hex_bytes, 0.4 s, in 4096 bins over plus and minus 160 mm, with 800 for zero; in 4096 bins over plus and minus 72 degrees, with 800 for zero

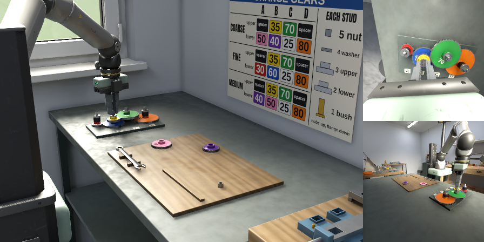R -243 438 1437, 0 100 0, 76 0 65, 12. Base. Camera 506, 0 32 95, 100 1 0

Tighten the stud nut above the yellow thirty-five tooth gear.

800800800800802912FFC800800800
